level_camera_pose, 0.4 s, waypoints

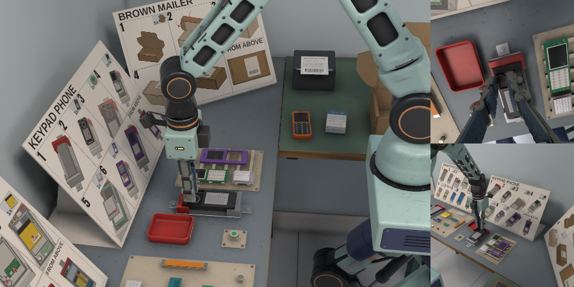R -98 805 881, 0 100 1, 13 -1 99, 17. Camera 870, -3 61 79, 100 5 0
R476701470500600501513499599017

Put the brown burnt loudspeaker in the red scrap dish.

R467701457500600501513499599010
